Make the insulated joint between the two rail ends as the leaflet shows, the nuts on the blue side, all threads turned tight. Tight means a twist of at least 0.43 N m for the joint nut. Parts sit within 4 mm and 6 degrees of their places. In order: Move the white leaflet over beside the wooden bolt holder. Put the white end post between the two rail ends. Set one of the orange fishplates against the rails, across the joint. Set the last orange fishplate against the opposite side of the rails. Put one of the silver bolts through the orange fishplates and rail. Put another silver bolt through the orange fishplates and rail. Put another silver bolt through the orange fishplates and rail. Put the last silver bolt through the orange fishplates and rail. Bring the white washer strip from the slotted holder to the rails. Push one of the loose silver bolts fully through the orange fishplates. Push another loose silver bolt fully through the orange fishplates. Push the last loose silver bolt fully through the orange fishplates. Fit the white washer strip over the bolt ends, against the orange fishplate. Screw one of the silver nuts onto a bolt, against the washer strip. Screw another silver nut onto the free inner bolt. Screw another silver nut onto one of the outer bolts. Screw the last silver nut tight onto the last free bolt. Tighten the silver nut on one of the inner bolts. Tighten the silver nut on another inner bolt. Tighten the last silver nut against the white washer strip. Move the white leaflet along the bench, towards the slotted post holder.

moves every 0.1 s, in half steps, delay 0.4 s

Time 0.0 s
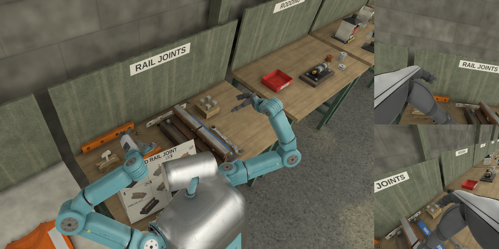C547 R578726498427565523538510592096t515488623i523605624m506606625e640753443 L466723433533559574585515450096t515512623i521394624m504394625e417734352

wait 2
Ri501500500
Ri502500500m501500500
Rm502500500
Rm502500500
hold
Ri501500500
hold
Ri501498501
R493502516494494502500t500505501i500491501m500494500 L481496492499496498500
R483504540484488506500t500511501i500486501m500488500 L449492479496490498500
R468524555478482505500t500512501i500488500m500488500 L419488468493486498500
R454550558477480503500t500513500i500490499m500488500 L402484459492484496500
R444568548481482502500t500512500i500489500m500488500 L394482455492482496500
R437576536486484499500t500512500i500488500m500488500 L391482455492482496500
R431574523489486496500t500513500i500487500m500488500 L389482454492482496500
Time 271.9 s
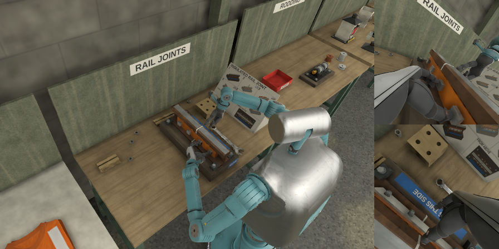C547 R556795524442564450550577540050t514502626i519594628m505540581e641754520 L544804486570534562566500425071t515496625i524410626m506410625e539796366

hold
R504484499507488499500t500508502i500497501 L482500484
R507468499514476499500t500513502i500492501 L461500468t502500500
R509456498519466498500t500516501i500488500 L447496461497498503500t500500501
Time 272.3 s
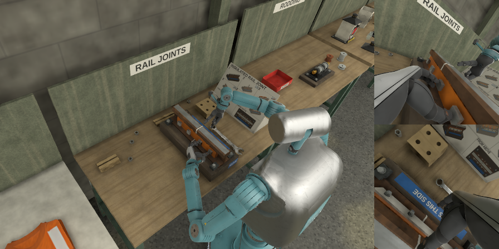C547 R556795524442564450550577540070t515488623i515603625m506543575e641754520 L545804486570534563567500425071t515496624i524410625m506410625e539796366

R507452496520460496500t500512500i500490500 L440490461493496504500t499500500
R505452496523456497500t500510499i500491499e489458506 L430476465484492506500t499500500i500500501
R499456496525454495500t500511500i500489500e487458503 L419464468475488510500
R495460494525454495500t500514500i500488500 L409454468470482514500
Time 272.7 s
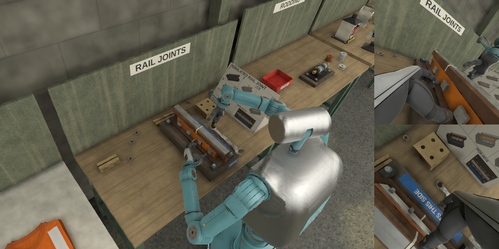C547 R557791524448568448545573551058t515497625i515597626m506543575e641752520 L539804481570534563567500425071t516497624i524410625m506410625e537794363

R492466494525456495500i500488500 L405450467470476514500
R488470495523456497500t500503500i500497500m500500499 L404446465475470513500
R486476493523456497500t500498500i500499500 L406444464477468513500
R482480491523456497500t500502500i500497500 L409442461483466514500
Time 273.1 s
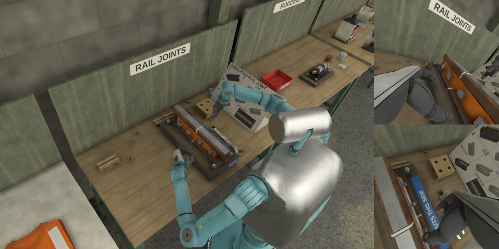C547 R558781523467578447527561574038t515511624i515583625m506543575e639744522 L523798474563547561572494431072t515497624i524410626m506410625e529787358

R481484492523456497500t500499500i500498500 L412440459487464513500
R480490491523458497500t500505499i500494499m500500499 L418440456492464512500
R480494491522462498500t500501500i500499500m500500501 L425440456495464512500
R481498492517468499500t500504500i500496500m500501500 L441448463499470511500
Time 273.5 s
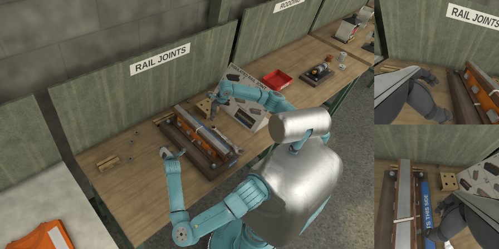C547 R557776522486588454501546589029t515516624i515577625m506543574e635738521 L502787467544564563586491450071t515497624i524410626m506410625e520778356

R486500496512476498500t500501500i500501500m500500501 L459460472499478508500
R493500498506488498500t500503500i500497500 L479480487
Rt500499500i500502500
Rt500499500
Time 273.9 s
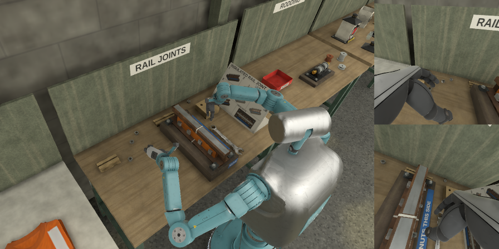C547 R553774521500594467475532591024t515519624i515573625m506543574e631735519 L484775458520570568597497474071t515497624i524410626m506410625e516771354

L500502500501500502500
hold
L500500500500500500500
hold
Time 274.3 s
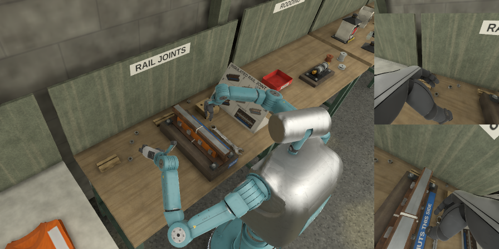C547 R551774521504596471468529590022t515521624i515572625m506543574e630734518 L480771456514571569598499481071t515497624i524410626m506410625e515769353

hold
hold
hold
B501502500
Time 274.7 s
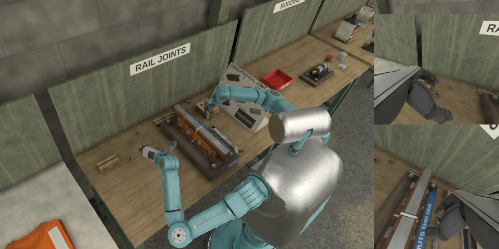C547 R551774521504596471468529590024t515520624i515574625m506543574e630734518 L480771456514571570598500481071t515497624i524410626m506410625e515769353

B503509500
B506518500
B509528500
B512537500
B515544500
B517550500
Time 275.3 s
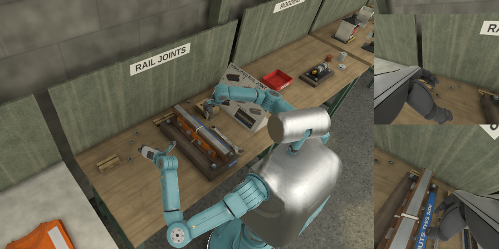C547 R550774520504596471468529590024t515520624i515574625m506543574e628734518 L478771455513571569598500481071t515497624i524410626m506410625e513769353

B518556500
B520560500
B521562500
B521563500
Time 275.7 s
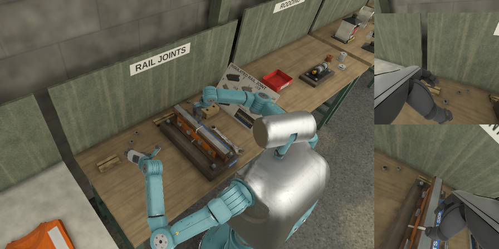C547 R532774513504596471468529590024t515520624i515574625m506543574e613734512 L461771448513571569598500481071t515497624i524410626m506410625e498769347

B520562500
B520560500
B519557500
B517553500
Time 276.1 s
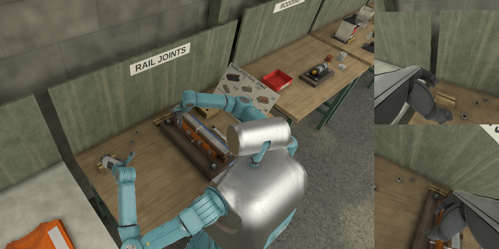C547 R505774503504596471468529590024t515520624i515574625m506543574e587734502 L434771438514571569598500481071t515497624i524410626m506410625e473769337

B515546500
B513539501
B511531501
B508522500
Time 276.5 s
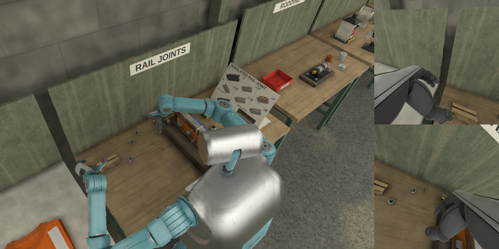C547 R479774493504596471468529590024t515520624i515574625m506543574e561734491 L408771428514571569598500481071t515497624i524410626m506410625e446769326

B504513499
R504498502501500502500
hold
hold
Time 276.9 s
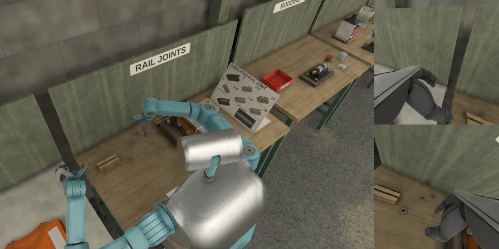C547 R463774486504596471468529590024t515520624i515574625m506543574e543734484 L391771421514571570598500481071t515497624i524410626m506410625e428769319

hold
hold
hold
hold
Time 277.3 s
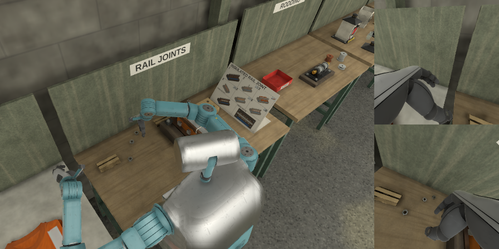C547 R462774486504596472468528591024t515520624i515574625m506543574e540734483 L390771421514571569598500481071t515497624i524410626m506410625e425769318

R488504495512480498500
R475508489520460496500
R463518484529446494500
R458530483532440495500
R455544480535438495500
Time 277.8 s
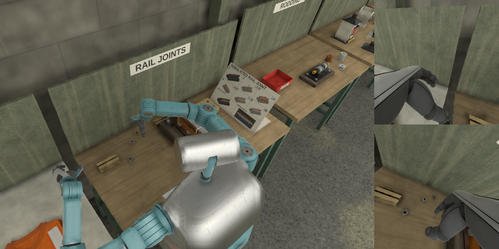C547 R462774486504596472468528591024t515520624i515574625m506543574e540734483 L390771421514571569598500481071t515497624i524410626m506410625e425769318

R455560480533438496500
R457582479532440495500e484528484
R459600482529444497500e482540481
R469610487522458498500e486550480
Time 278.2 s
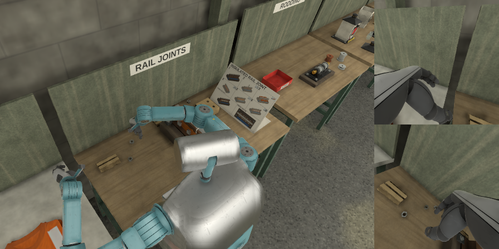C547 R455778484514599494438514577024t515520624i515574625m506543574e536734481 L390771421514571569598500481071t515497624i524410626m506410625e425769318

R478612489514472499500e489554478
R491596495507484499500
R496570498503492500500
R499538498501498502500
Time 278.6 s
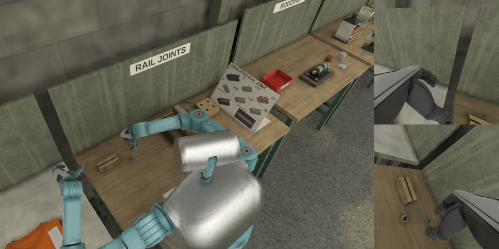C547 R446794481514596524411502545024t515520624i515574625m506543574e532740477 L390771421514571569598500481071t515497624i524410626m506410625e425769318

hold
hold
R501500502
hold
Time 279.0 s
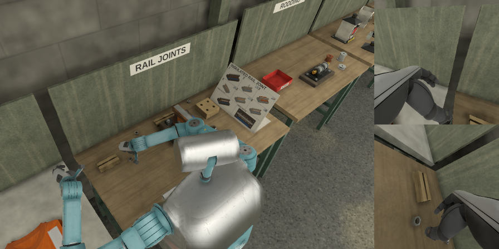C547 R443814480511594532405501532024t515520624i515574625m506543574e530750473 L390771421514571569598500481071t515497624i524410626m506410625e425769318

hold
hold
R501498502
hold
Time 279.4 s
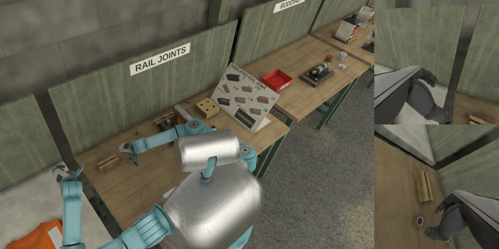C547 R443816480511594532405500532024t515520624i515574625m506543574e530751472 L390771421514571569598500481071t515497624i524410626m506410625e425769318

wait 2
R500522500500512500500
R498544501500524500500
R498550501500522500500
R500540500502512499500
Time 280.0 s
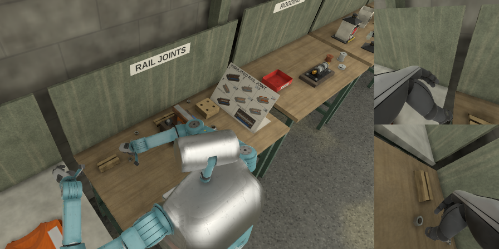C547 R443815480511594532405500532024t515520624i515574625m506543574e530751472 L390771421514571569598500481071t515497624i524410626m506410625e425769318

R500532500
R500526500500502500500e500524484
R500516500
hold
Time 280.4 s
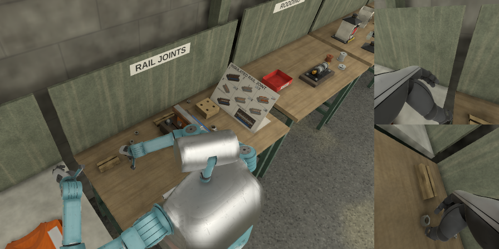C547 R443823480515594531410500544024t515520624i515574625m506543574e527756468 L390771421514571569598500481071t515497624i524410626m506410625e425769318

hold
hold
Rt500505500i500496500
hold
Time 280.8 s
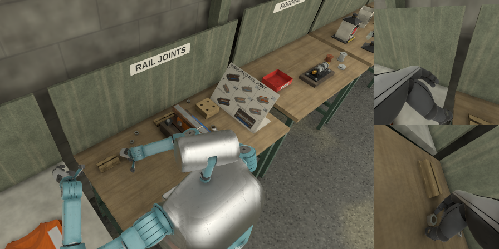C547 R443828480516594530411500545024t515520624i515574625m506543574e526760464 L390771421514571569598500481071t515497624i524410626m506410625e425769318

Ri500496500
Rt500504500i500496500
Rt500503500i500496500
Rt500503500i500496500
Rt500504500i500495500
hold
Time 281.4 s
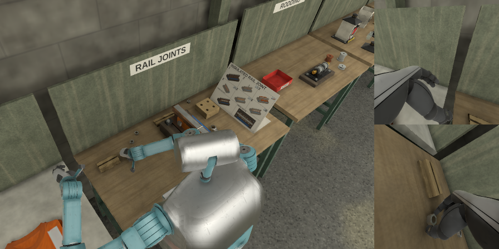C547 R443828480516594530411500545017t515524624i515570625m506543574e526760464 L390771421514571569598500481071t515497624i524410626m506410625e425769318

Rt500504500i500495500
Rt500502499i500497499
Rt500508497i501491497m500500498
Rt501514496i502486495m500500497
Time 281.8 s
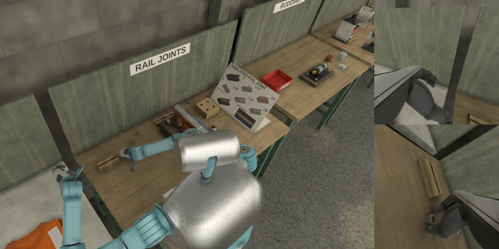C547 R443828480516594530411500545012t515528624i516566625m506543574e526760464 L390771421514571569598500481071t515497624i524410626m506410625e425769318

Rt501515496m500500497
Rt501515496i502486496m500500497
Rm500500497
Rm500500497
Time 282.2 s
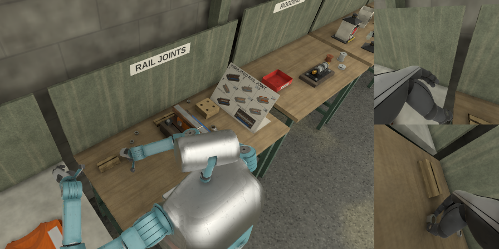C547 R443828480516594530411500545010t515529624i515564625m506543574e526760464 L390771421514571569598500481071t515497624i524410626m506410625e425769318

Rm500500497
R500490500
R500472500m500500497e506500508
R500456500e510496512
R502448499m500500497
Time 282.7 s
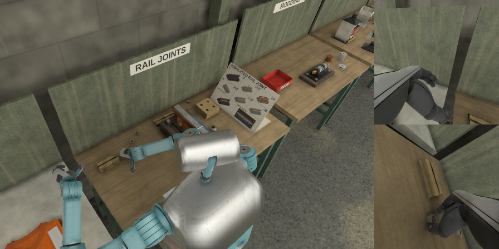C547 R443828480516594530411500545009t515530624i515563625m507543569e526760464 L390771421514571569598500481071t515497624i524410626m506410625e425769318

R506438501498500501500
R513428503494500502500
R524416504489502506500m500501498
R536404506485502510500e548462556
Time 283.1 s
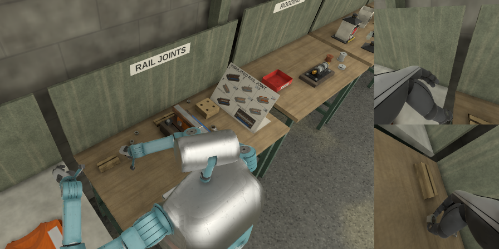C547 R443821480516594530411500545009t515530624i515563625m507544566e527760466 L390771421514571569598500481071t515497624i524410626m506410625e425769318

R554400510479502512500e568464564
R570402513473502517500e589472564
R584410514467504522500e609484560
R596420517462504526500e631494553
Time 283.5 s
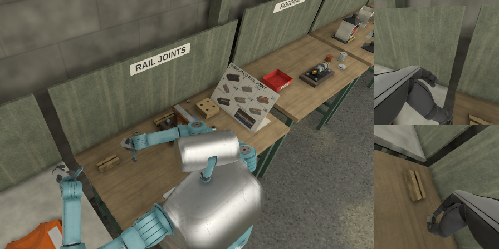C547 R446805480512596525411499546009t515530624i515563625m507544563e532754473 L390771421514571569598500481071t515497624i524410626m506410625e425769318

R608436518459504531500e652506541
R615452517457504536500e671512523
R608470515460504536500
R589484510466504531500
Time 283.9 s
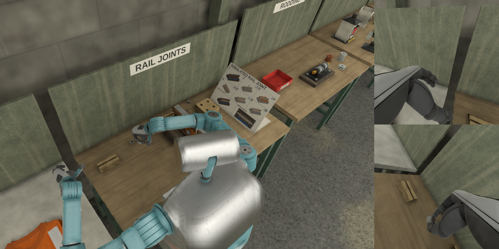C547 R461785482498600505412496548009t515530624i515563625m507545563e551748486 L390771421514571570598500481071t515497624i524410626m506410625e425769318

R558496504477502519500
R525500502489502509500
hold
hold
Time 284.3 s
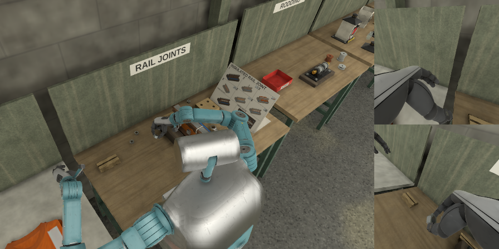C547 R483776484473594478416488553009t515530624i515563625m507545563e584750491 L390771421514571570598500481071t515497624i524410626m506410625e425769318

hold
B500497500
B500488500
B500475500
B500462500
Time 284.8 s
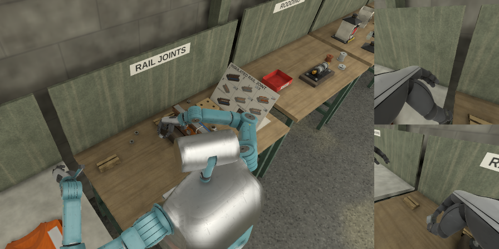C547 R488775484466590472417486555009t515530624i515563625m507545563e596750489 L390771421514571569598500481071t515497624i524410626m506410625e425769318

B499452500
B499445500
B500440500
B500439500
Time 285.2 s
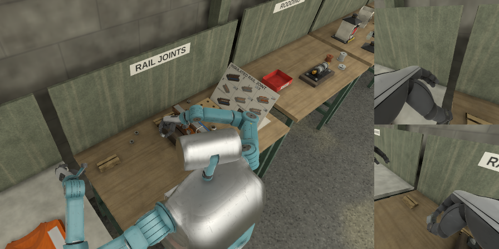C547 R492775487467590472417486555009t515530624i515563625m507545563e600750492 L393771423514570570598500481071t515497624i524410626m506410625e429769321

B500440500
B500444500
B499451500
B499460500
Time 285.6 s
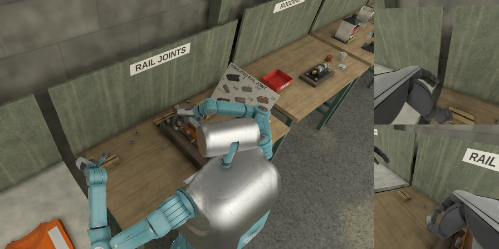C547 R510775502466590472417486555009t515530624i515563625m507545563e619750507 L412771439514571570598500481071t515497624i524410626m506410625e448769336

B500471500
B500484500
hold
hold
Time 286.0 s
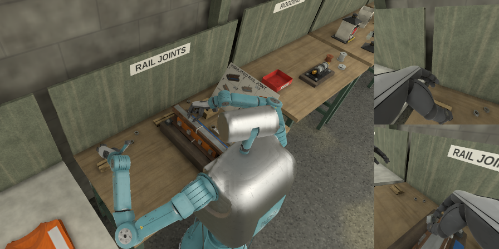C547 R530775518466590472417486555009t515530624i515563625m507545563e638750523 L432771455513571569598500481071t515497624i524410626m506410625e467769352

hold
hold
hold
hold
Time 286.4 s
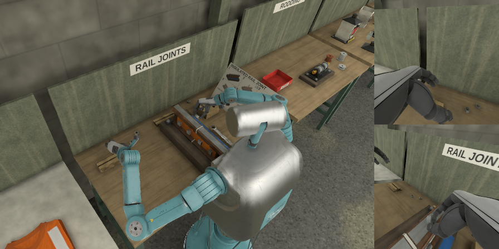C547 R537775524466590472417486555009t515530624i515563625m507545563e645750528 L439771460513571569598500481071t515497624i524410626m506410625e474769358

hold
R510502500495500504500 L531510506503506497500
R520502502494502508500 L564522515507510496500
R531502503492502512500 L590530522509514495500
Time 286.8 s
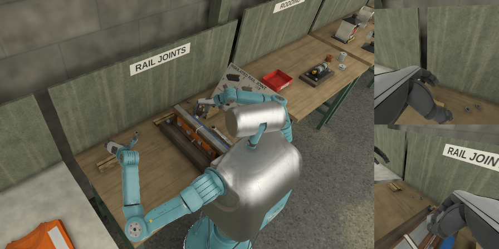C547 R536775523466590472417486555009t515530624i515563625m507545563e644750528 L438771460514571569598500481071t515497624i524410626m506410625e473769357

R534504501489502515500 L603532524511518494500
R537510501484502516500 L608534525512520493500
R541514503484502518500 L610536526512522493500
R544516500484502521500 L608536528513522494500
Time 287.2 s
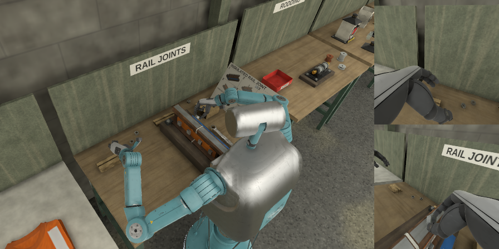C547 R538776523464588470418485555009t515530624i515563625m507545563e648751527 L445773461517569571597499477072t515497624i524410626m506410625e475772356

R544520497484502521500 L608538528513522494500
R542522497484502521500 L607538526514520491500
R539524497485502520500 L606538525514520491500e545534502
R534524498487502519500 L595534521511518494500e540528501
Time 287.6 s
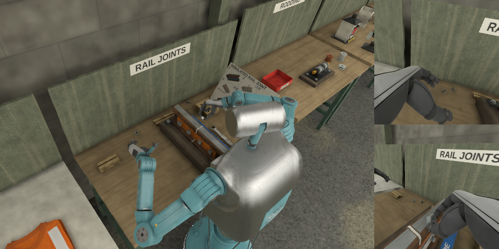C547 R546777523453580462421481558009t515530624i515563625m507545563e660749523 L468780466530562573593497464072t515497624i524410626m506410625e483781356

R529524497489502515500 L582530518509516495500
R524526498490504513500 L578528516509516495500
R523526494491502515500 L579530518509516495500
R523528494490502516500 L584532517509516492500
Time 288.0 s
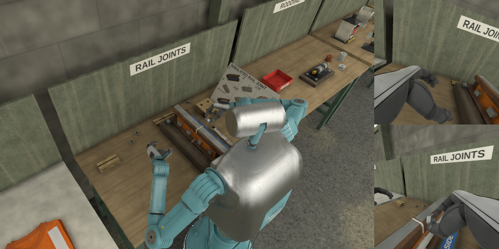C547 R554781522441567455425476562009t515530624i515563625m507545563e671745517 L491788472544552573587497450072t515497624i524410626m506410625e494790356

R525532493488502517500 L589534517511518494500
R524536491490502519500 L601538518512520493500
R522540489491504518500e506592422 L599536520511518494500
R520542486490504516500e498590419 L589530517509516495500
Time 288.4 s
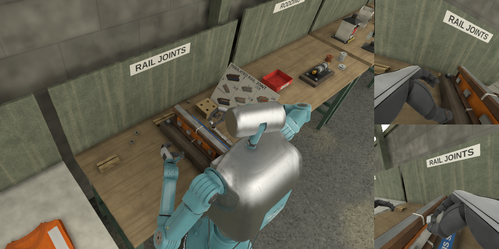C547 R559786521433557452430473565009t515530624i515563625m507545563e676750511 L509794475554546570580498440072t515497624i524410626m506410625e502795357

R514542486491504515500e490574428 L567520515507512496500
R507538486495502512500e487556446 L542510517
R500530487496502508500e485540463 L527502517
R497524487497500505500 L520502518
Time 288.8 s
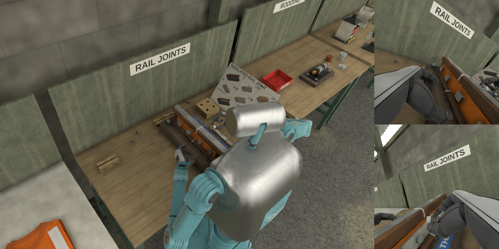C547 R564793520426544449435469569009t515530624i515563625m507545563e679767498 L530801479565537566571499430072t515497624i524410626m506410625e512799359

R495518488 L520500518
R492514491498500501500 L520500518
R493508495 L515500511
hold
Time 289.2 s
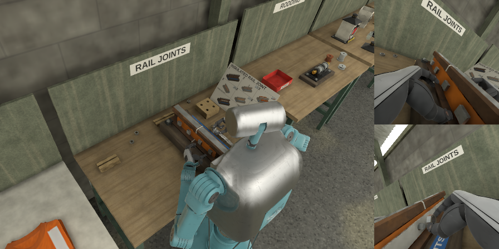C547 R566800517421534449439466572009t515530624i515563625m507545563e676780485 L541804482569534564567500426072t515497624i524410626m506410625e518802362

hold
L501500502
hold
Re495510488
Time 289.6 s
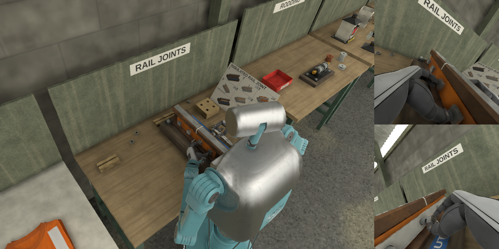C547 R564803515420532449440466572009t515530624i515563625m507545563e674783483 L545804485569534563567500426072t515497624i524410626m506410625e521803366

Re486526470
Re474538456 Lt501499500
Re468542451
Re461542449
Re452542448
